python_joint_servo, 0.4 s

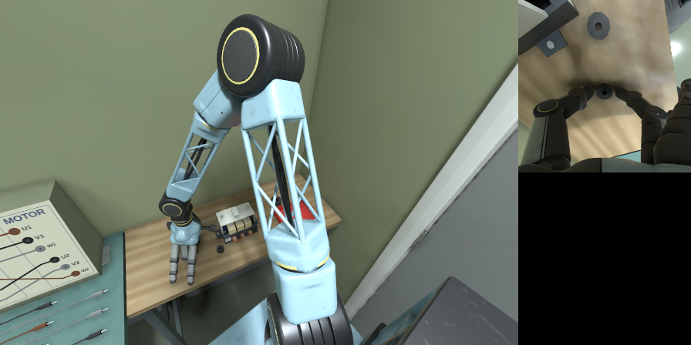R joints 24 31 40 133 -43 28 -87, 512 91 873, 0 1 -100, -75 66 0, 37, tips 0 -31 175, 30 124 157, 0 29 178, -30 125 157. Torso joints 489. Camera 8 153 1648, 61 -44 -66, -59 -81 0
arm.servo_j([0.416, 0.544, 0.701, 2.329, -0.755, 0.495, -1.525])
arm.gripper.move(0.037)
arm.move_thumb(0.000, -0.031, 0.175)
arm.move_index(0.030, 0.124, 0.157)
arm.move_middle(0.000, 0.029, 0.178)
arm.move_ring(-0.030, 0.125, 0.157)
torso.move(0.489)

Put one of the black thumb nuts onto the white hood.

arm.servo_j([0.417, 0.546, 0.701, 2.329, -0.755, 0.495, -1.525])
arm.gripper.move(0.028)
arm.move_thumb(0.000, -0.027, 0.175)
arm.move_index(0.030, 0.124, 0.156)
arm.move_middle(0.000, 0.024, 0.178)
arm.move_ring(-0.030, 0.125, 0.158)
